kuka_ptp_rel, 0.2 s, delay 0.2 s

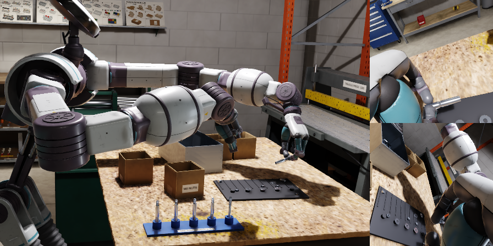R joints 94 73 -67 115 114 -45 -56, 662 -239 220, 41 22 -88, 13 95 30, 6, tips 24 40 133, 27 77 135, 9 54 92. L joints 111 19 -96 56 123 -59 -35, 878 -40 124, -17 -8 -98, -40 92 -1, 0, tips 25 -45 133, 27 -70 135, 9 -54 85. Torso joints 498. Base. Camera 481 -1726 615, 1 98 -21, 100 0 4

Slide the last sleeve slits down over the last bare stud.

R: PTP_REL {A1 0.05, A2 -3.19, A3 1.04, A4 -1.33, A5 0.82, A6 1.43, A7 -2.63}
R: GRIP(5.8)
L: PTP_REL {A1 -1.36, A2 2.55, A3 1.46, A4 5.09, A5 4.82, A6 1.25, A7 8.93}
L: GRIP(0.5)
L: SET_thumb({thumb_x 0.6, thumb_y -1.2, thumb_z 0.2})
L: SET_middle({middle_x 0.0, middle_y -0.6, middle_z -2.1})
